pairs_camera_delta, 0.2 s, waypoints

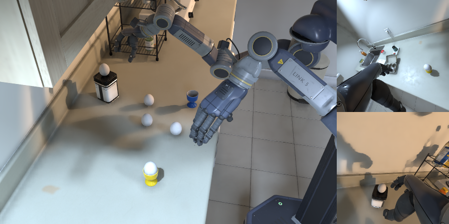R -170 -225 1335, -34 80 49, -66 -57 48, 63, tips 15 8 124, 24 85 126, 6 86 125, -10 40 66, -21 39 60. L 113 37 892, 0 75 67, 84 -37 41, 96, tips 15 12 123, 21 -106 124, 4 -106 125, -13 -107 122, -28 -104 102. Camera 952, 0 -75 -67

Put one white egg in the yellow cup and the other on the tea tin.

done
